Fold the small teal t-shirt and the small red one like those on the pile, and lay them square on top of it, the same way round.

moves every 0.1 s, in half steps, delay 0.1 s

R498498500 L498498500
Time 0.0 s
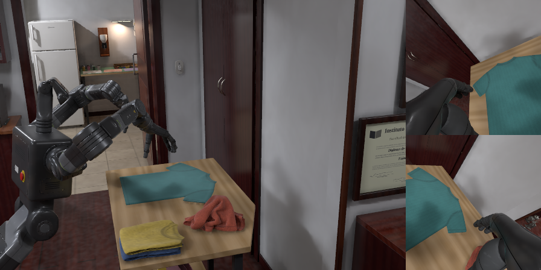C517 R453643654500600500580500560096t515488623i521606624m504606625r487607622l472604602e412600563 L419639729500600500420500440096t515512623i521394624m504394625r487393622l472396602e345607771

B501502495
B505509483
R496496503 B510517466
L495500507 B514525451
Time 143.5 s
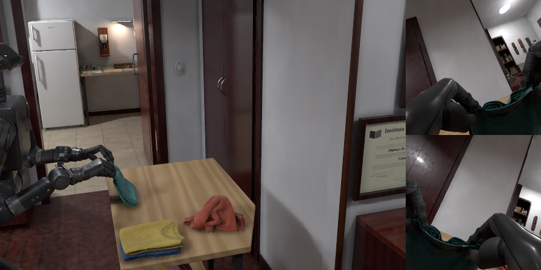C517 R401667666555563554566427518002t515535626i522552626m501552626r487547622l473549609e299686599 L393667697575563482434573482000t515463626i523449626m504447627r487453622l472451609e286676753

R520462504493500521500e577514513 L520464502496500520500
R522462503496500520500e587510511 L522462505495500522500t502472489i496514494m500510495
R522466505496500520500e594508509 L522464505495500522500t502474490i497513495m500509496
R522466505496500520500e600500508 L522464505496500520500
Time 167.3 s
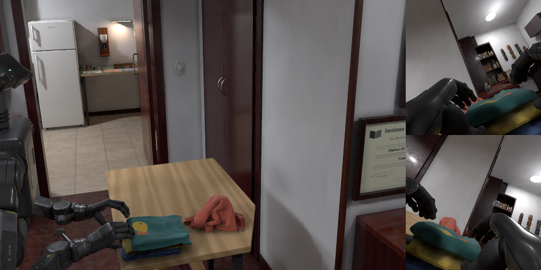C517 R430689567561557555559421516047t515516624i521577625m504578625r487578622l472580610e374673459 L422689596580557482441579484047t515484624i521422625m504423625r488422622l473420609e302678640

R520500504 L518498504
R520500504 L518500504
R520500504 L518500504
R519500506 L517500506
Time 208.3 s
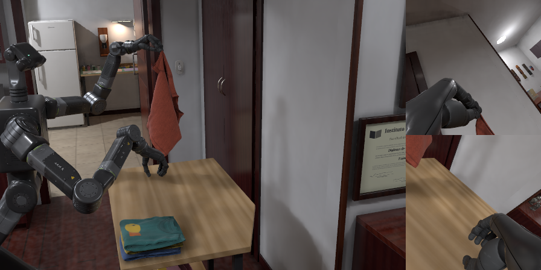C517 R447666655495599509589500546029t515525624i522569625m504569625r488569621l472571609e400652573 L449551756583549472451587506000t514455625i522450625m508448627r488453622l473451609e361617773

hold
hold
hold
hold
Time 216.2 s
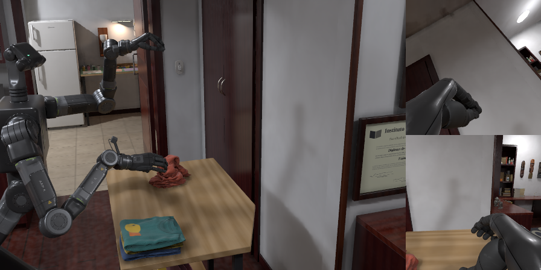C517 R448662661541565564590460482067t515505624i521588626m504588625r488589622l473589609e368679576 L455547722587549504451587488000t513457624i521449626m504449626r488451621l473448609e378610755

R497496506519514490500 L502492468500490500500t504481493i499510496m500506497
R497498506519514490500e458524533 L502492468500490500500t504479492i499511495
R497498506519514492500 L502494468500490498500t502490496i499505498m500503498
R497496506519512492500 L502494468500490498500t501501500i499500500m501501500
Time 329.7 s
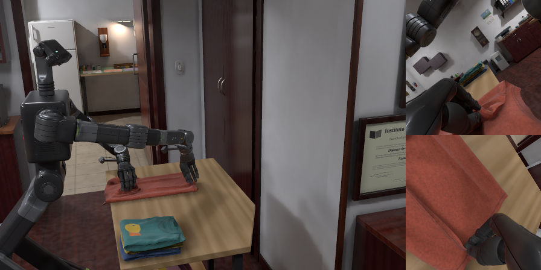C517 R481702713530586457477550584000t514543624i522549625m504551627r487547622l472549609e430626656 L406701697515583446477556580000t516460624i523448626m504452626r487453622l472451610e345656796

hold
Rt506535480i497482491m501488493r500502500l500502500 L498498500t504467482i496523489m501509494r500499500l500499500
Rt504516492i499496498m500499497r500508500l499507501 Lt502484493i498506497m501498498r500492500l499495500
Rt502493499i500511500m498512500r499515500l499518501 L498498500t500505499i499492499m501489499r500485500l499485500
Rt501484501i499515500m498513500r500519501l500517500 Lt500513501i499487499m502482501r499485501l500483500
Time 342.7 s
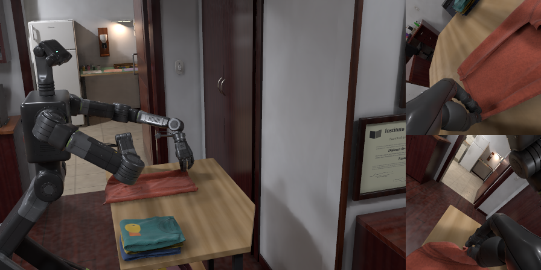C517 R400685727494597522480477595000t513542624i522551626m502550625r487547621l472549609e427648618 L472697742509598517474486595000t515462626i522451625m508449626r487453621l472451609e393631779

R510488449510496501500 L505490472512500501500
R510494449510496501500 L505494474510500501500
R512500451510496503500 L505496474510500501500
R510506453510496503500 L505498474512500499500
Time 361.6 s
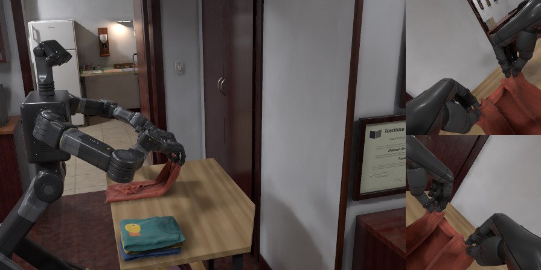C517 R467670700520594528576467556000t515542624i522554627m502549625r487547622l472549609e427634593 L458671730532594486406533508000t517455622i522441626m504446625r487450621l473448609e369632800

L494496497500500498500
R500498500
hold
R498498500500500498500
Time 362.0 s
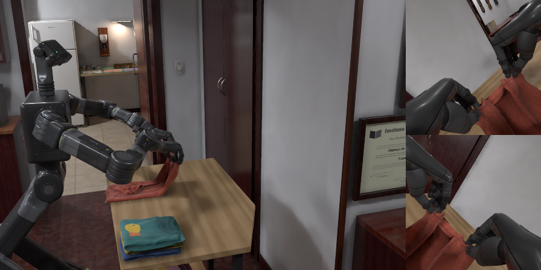C517 R466670699521594529576466556000t515542624i522554627m502549625r487547622l472549609e427635593 L458670730533593486406534508000t517455622i522441626m504446625r487450621l473448609e369632800

L498496500
hold
hold
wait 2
B498500500
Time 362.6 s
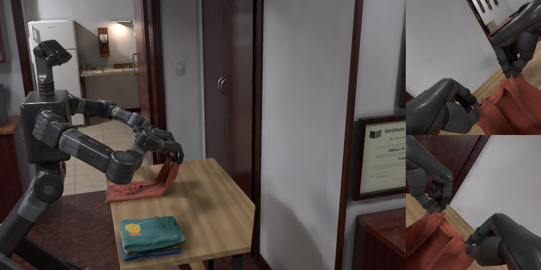C517 R466670700521593529575466556000t515542624i522554627m502549625r487547622l472549609e427635593 L458670730533593486406534508000t517455622i522441626m504446625r487450621l473448609e369632800

B490500500
B476500500
B461499500
B450499500
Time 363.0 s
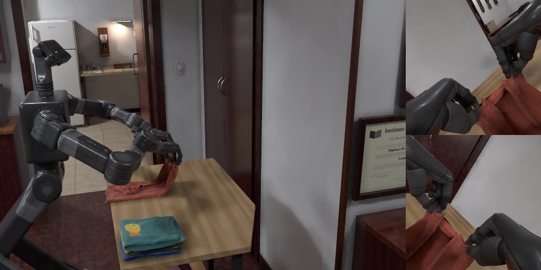C517 R461671698521594529576466556000t515542624i522554627m502549625r487547622l472549609e418635590 L452671728532594486406534508000t517455622i522441626m504446625r487450622l473448609e359632798

B443499500
B443499500
B446499500
R506502501 B456499500
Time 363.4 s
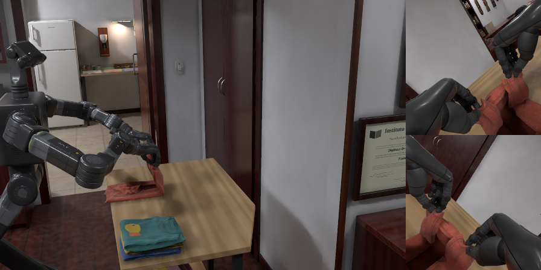C517 R435670691522593529575465556000t515542624i522554627m502549625r487547622l472549609e394635584 L427670721533593487407535508000t517455622i522441626m504446625r487450621l473448609e336632791

B468500500
B483500500
hold
hold
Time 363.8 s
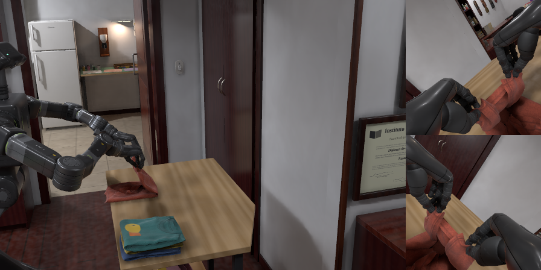C517 R424670688522593529575465556000t515542624i522554627m502549625r487547622l472549609e385635582 L415670718533593487407535508000t517455622i522441626m504446625r487450621l473448609e327632789

hold
hold
hold
hold
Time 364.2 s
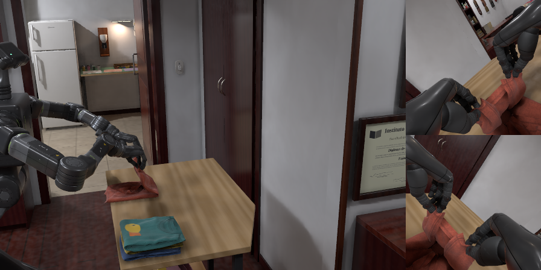C517 R425670688521593529575466556000t515542624i522554627m502549625r487547622l472549609e386635582 L417670719533593486406534508000t517455622i522441626m504446625r487450621l473448609e328632789

hold
hold
hold
hold
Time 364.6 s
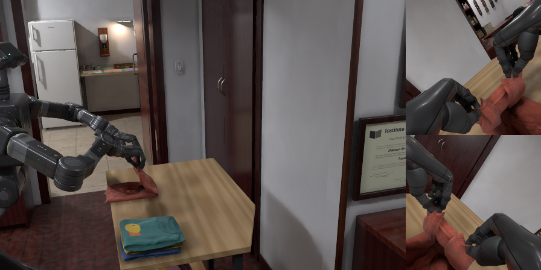C517 R425670688521593529575466556000t515542624i522554627m502549625r487547622l472549609e386635582 L417670719533593486406534508000t517455622i522441626m504446625r487450621l473448609e328632789

hold
R482504496502500496500 L482504496500500496500
R469512492505500495500 L469512492499500492500
R461518489505500493500 L459518491499500490500
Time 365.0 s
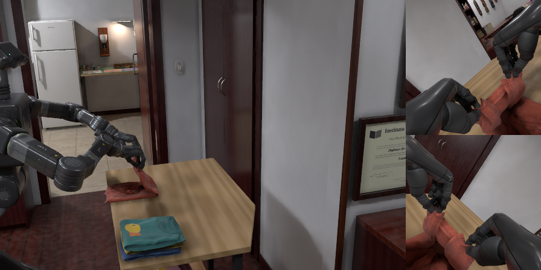C517 R423671688522593530575464556000t515542624i522554627m502549625r487547622l472549609e384637580 L415671718534593487407536508000t517455622i522441626m504446625r487450621l473448609e325634789

R461518489505500493500 L461516491499500490500
R461520489505500493500 L461518491499502492500
R463518489505500493500 L463520491499502492500
R465520490505500493500 L465522492499500492500
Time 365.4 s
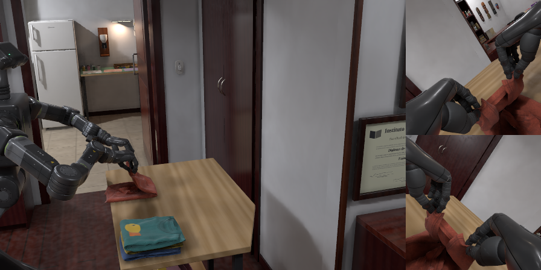C517 R416675686527590533573458554000t515542624i522554627m502549625r487547622l472549609e379643577 L407675716541590486410542509000t517455622i522441626m504446625r487450621l473448609e319639790

R465522492507500493500 L465522492499500490500
R465524492507500493500e473526487 L465524492499500490500
R465526492505500491500e473524487 L467524492499500490500
R467526492505500491500 L467526492499500490500
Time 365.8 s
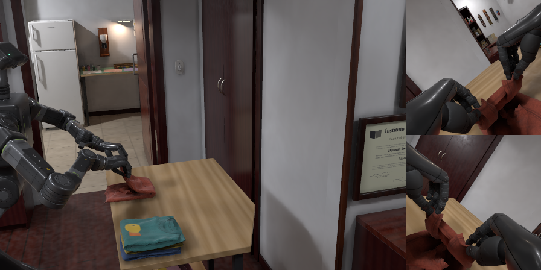C517 R409680684532587537570452552000t515542624i522554627m502549625r487547622l472549609e373649573 L400680715547587485413548508000t517455622i522441626m504446625r487450621l473448609e312645790

R469526492507500493500 L467526492499500490500e470520498
R469526492507500493500 L469526492497500490500
R469528492505500491500 L468528494497500490500
R471530492505500491500 L470530494499500492500
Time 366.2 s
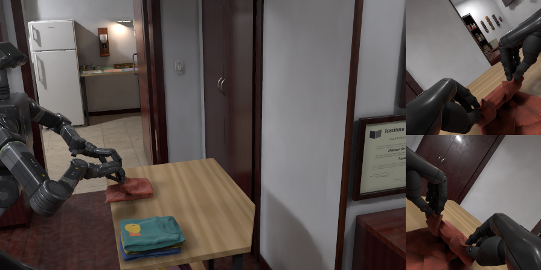C517 R402686683537583541567445550000t515542624i522554627m502549625r487547622l472549609e366655571 L394685713553583484417555508000t517455622i522441626m504446625r487450621l473448609e305650789

R473532493505500493500 L472530495499500492500
R475534493507500493500 L475532493499500490500
R476532495507500493500 L477534493499500490500
R476534495505500493500t505540477 L476534495499500490500
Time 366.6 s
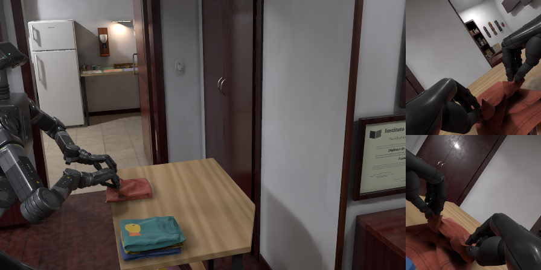C517 R397692681542579544564439547000t515542624i522554627m502549625r487547622l472549609e358660569 L388692712559579484421560507000t517455622i522441626m504446625r487450621l473448609e299655787

R478532495505500493500 L478532495499500492500
R486520496e484510498 L486520496
R494506497e498500498 L494506497500500498500
L500500500
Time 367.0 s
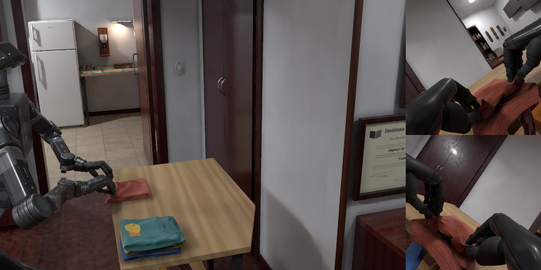C517 R393697681545576547561436546000t515542625i522555627m502549625r487547622l472549609e355663569 L385697711563576484424564507000t517455622i522441626m504446625r487450621l473448609e295657785

hold
hold
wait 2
R504500500 L504500500
hold
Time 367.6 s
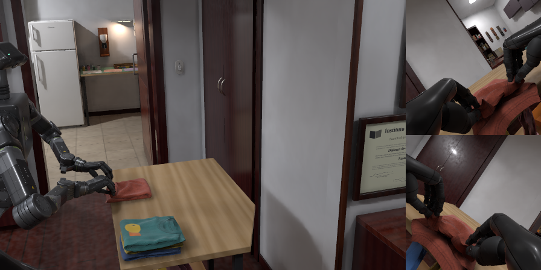C517 R393698680545576546561436546000t515543625i522555627m502549625r487547622l472549609e355663569 L385698711563576484424564507000t517455622i522441626m504446625r487450621l473448609e295657785

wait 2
R500498498
hold
Rt505538478i496473487m503490494r500501500l500501500 Lt500490496i499512496
R500500500t503523488i498485493m502498497r500508501l499506501 L498500500t499499499i499506497m500498499r500494501l499494501
R498502500t500498498i499503499m502512500r499513501l499516501 Lt498512502i499496499m500490500r500490500l498487501
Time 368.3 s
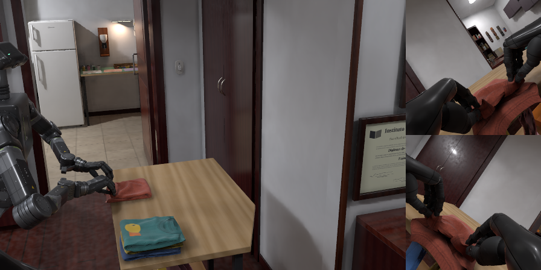C517 R394697680545576546561436546000t516542625i522555627m502550625r487547622l472550609e355663569 L385698711563576484424564507000t517455622i522441626m504446625r487450622l473448609e295658785

Rt499483500i498511499m502517500r500519500l500517500 L498500498t498519502i499490499m500486500r500485500l500483500
R498500500t499480500i498518499m502517500r501511499l501515499 L498500498t498519502i500488500m500488501r501490499
R498498500t500482501i499513499m501511500r501509499 L498498498t499511501i500493501r500490500l501492499e506496503
R498496500t500494500i500505499m500504500r500505500 L498496500t500504500i500498500
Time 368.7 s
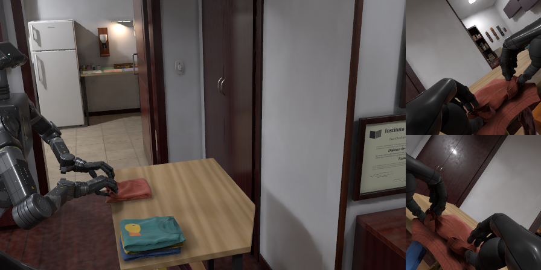C517 R393698680545576546561436546026t515527624i521569626m504568625r488565622l472569609e354663569 L384698711563576484424564507027t515474624i521431625m504432625r488435621l472431609e295657785

R498496498500500502500i500499500 L498496500500500502500
R496496498498500504500i500498500m500499500l500501500 L496498500499500506500r500499500
R494496497495500505500 L494496497501500508500
R492494499495500507500 L492494497501500510500
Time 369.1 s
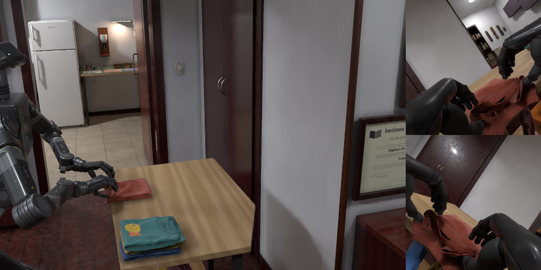C517 R392697680544577546563437546030t515524624i521569625m504569625r487569622l472571609e355662568 L384697710561578484422562507029t515476624i521431625m504431625r487430622l472428609e296656786

R490494499493500511500 L490494497502500514500
R486492498490500515500 L486492496502500518500
R482488496486500518500 L483488494502500520500
R482482496485500520500 L485482494503500523500
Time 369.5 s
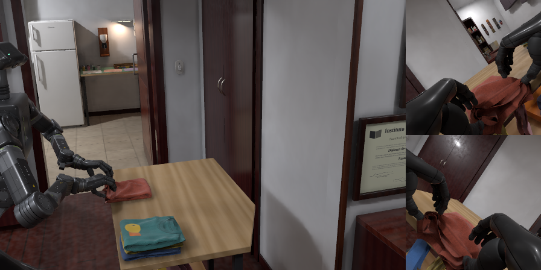C517 R389696679537584541568446550030t515524624i521569625m504569625r487569622l472571609e358660568 L381696710552584484416554508030t515476624i521431625m504431625r487430622l472428609e298654788

R488472499485500522500 L491470495503500527500
R494468499485500520500 L494466497503500525500
R498476502 L498478498502500516500
R500492500496500503500
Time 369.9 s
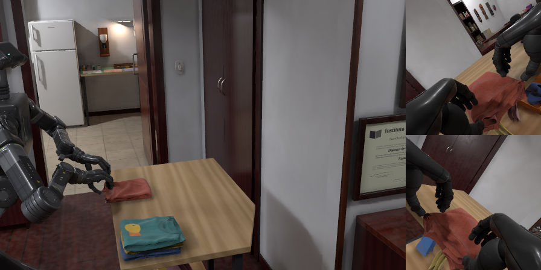C517 R387691678525592531574461555030t515524624i521569625m504569625r487569622l472571609e364657570 L378691709537592486408539508030t515476624i521431625m504431625r487430622l472428609e303650789

hold
L500498500
hold
R510498503498500504500 L510498501500500504500
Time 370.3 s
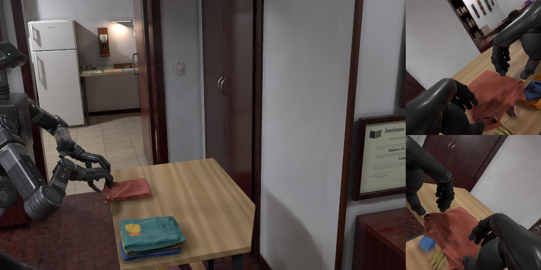C517 R386691678524592530574462555030t515524624i521569625m504569625r487569622l472571609e364657571 L378691709536592486408537508030t515476624i521431625m504431625r487430622l472428609e304650789

R526498505495500509500e527482511 L526498505501500510500
R537498509493500511500e537476515 L537498507503500512500
R537498509493500511500 L539498509502500514500
R535498508492500513500 L537498507502500514500
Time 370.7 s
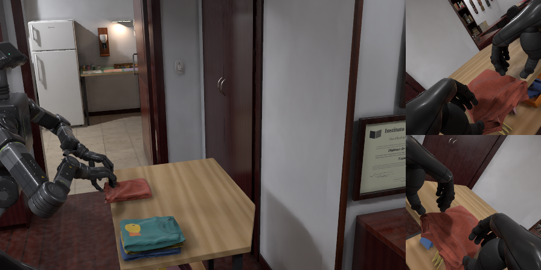C517 R392691680519595527577469556030t515524624i521569625m504569625r487569622l472571609e370653574 L383691710530595487405531509030t515476624i521431625m504431625r487430622l472428609e310648789

R535498508490500513500 L535498506502500514500e538480499
R533502508491500511500 L534504506500500514500
R533506508493500511500 L533506508500500514500
R531510508492500513500 L531510508502500514500
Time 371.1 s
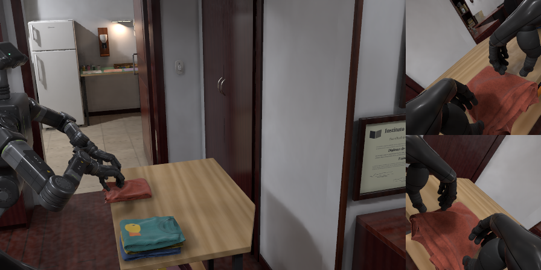C517 R398692681510597520579480558030t515524624i521569625m504569625r487569622l472571609e376649578 L390692711519597487402520509030t515476624i521431625m504431625r487430622l472428609e317645788

R531512508490500513500 L532512506502500516500
R529516508491500511500 L528516505502500516500
R525518507491500511500 L525518507502500514500
R519522506493500509500 L520522504501500512500
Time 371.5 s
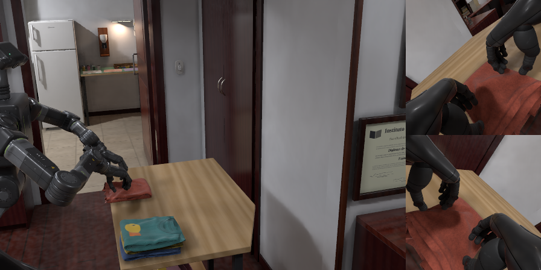C517 R405695683501599514580491559030t515524624i521569625m504569625r487569622l472571609e379647583 L396695713508599489401509509030t515476624i521431625m504431625r487430622l472428609e323643786

R515524506495500507500 L516526504501500510500
R510530501495500507500 L510528501501500508500
R506530501495500505500t500501500r500497500l500497500 L506530501501500506500
R502522500498500504500t500506499i500498500m500499500r500495500l500495500e503500508 L502522500502500504500
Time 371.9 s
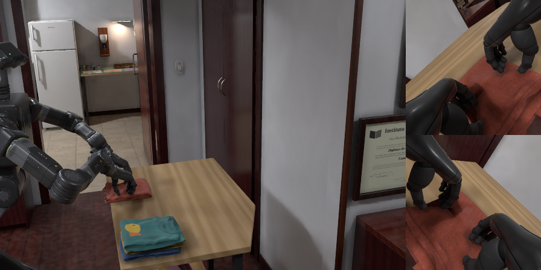C517 R408701684495599509580498560030t515524624i521569625m504569625r487569622l472571609e380648586 L399701714501599489400502509030t515476624i521431625m504431625r487430622l472428609e326645784

R498510500t501510498i500495499m500498499 L498510500
Rt501509498
Rt500505499m500498500r500498500l501498500 Lm501499500
Rt500499501i500500501m500499501 Lt500499501i500499501
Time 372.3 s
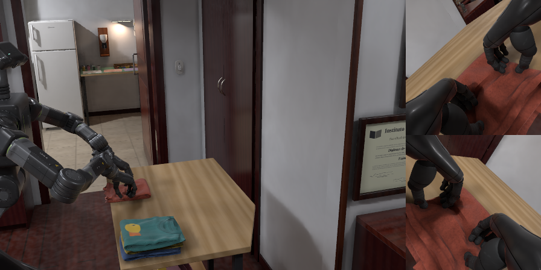C517 R408703684494599509580500560018t516533622i521565624m504567624r487565622l472567609e381648586 L399703714500599490400500509029t515476624i521432625m504432625r487430622l472428609e326645783

Rt499497502r500498500 Lt500500501
Rr500498500l500498500 Lt500496499i500501500m500501500r500506500l500506500
Ri500499500m500498500r500497500l500497500 Lt501491498i500504499m500503500r500507500l500507500
Rr500497500l500497500 Lt500494498i500503499l500506500
Lt500498500i500501500
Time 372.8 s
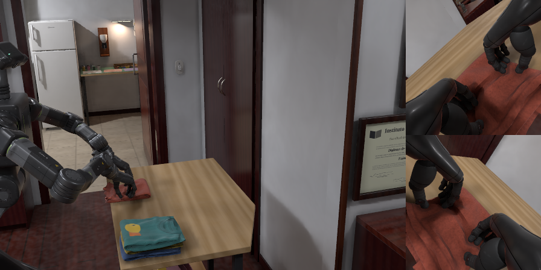C517 R408703684494599509580499560019t515531624i521564625m504566625r487561622l473563609e381648586 L399703714500599490400501509022t515471623i521434625m504433625r487436622l472434609e326645783

Rm500499500r500498500l500498500 Lt500501500r500501500
Lt500502501l500501500
Lr500501500
hold
R500502500t500499500 Lr500501500l500501500
R498504500 L496504500t500501500
R492502497 L492504499
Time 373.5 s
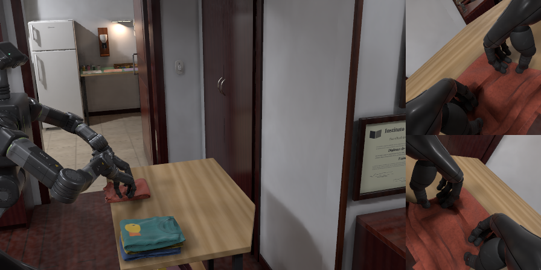C517 R408703684494599509580499560018t515531624i521564625m504564625r487559622l473561609e381648586 L400703714500599490400501509022t515471624i521434625m504434625r488439622l472437609e326645783

R486502496 L486504496
R483502494 L482504496
R481500494 L480502496e497498506
R481500494 L480502496
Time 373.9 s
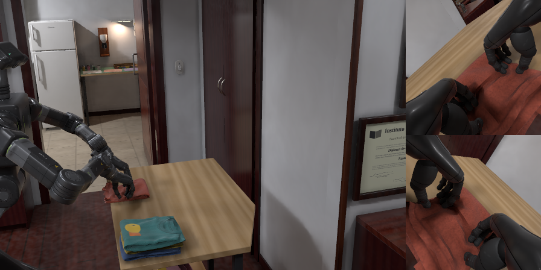C517 R406704683494599509580499559018t515531624i521564625m504565625r487559622l473561609e380649585 L398703713500599490400501509022t515471624i521434625m504434625r488439622l472437609e325645784

R482500496 L484502496
R488498497 L488502497
R492494499 L492498499
R496484500 L494486499
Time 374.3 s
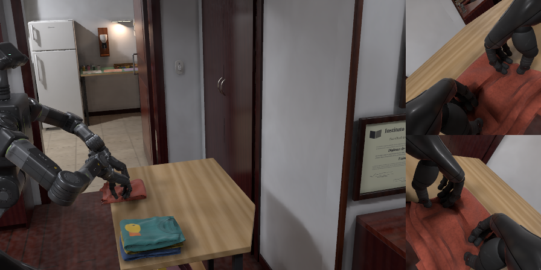C517 R403703682494599509580499560018t515531624i521564625m504565625r487559622l473561609e379649584 L396703713500599490400501509022t515471624i521434625m504434625r488439622l472437609e325645784

R498470500 L494472499
R494454497 L492456499
R491446495 L490448501
R492462497t500495500i500505500m500505500r500509500l500511500 L492462499t500504500i500497500m500497500r500492500l500492500
